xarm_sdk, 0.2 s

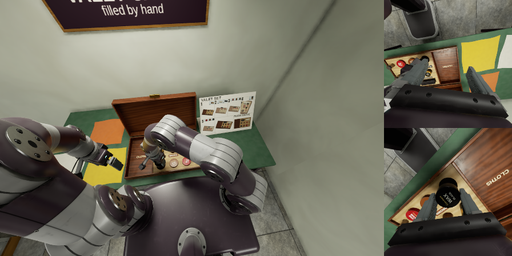R 320 153 904, 1 0 -100, 50 86 0, 55. L 250 322 1125, 1 1 -100, 34 94 1, 94. Base. Head -8 55. Camera 12 -7 1671, 57 -8 -82, -14 -99 0
right.set_servo_cartesian([320.3, 152.9, 904.1, 179.9, 0.3, 149.8])
right.set_gripper_position(498)
left.set_servo_cartesian([249.8, 322.1, 1124.8, 179.6, 0.2, 160.0])
left.set_gripper_position(850)
base.move(0.0, 0.0, 0.0)
head.move(-8.0, 55.0)

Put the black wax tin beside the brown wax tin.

right.set_servo_cartesian([321.0, 153.7, 879.3, 179.5, 0.2, 149.9])
right.set_gripper_position(445)
left.set_servo_cartesian([250.0, 322.0, 1124.7, 179.6, 0.2, 160.0])
base.move(0.2, -0.2, 0.0)
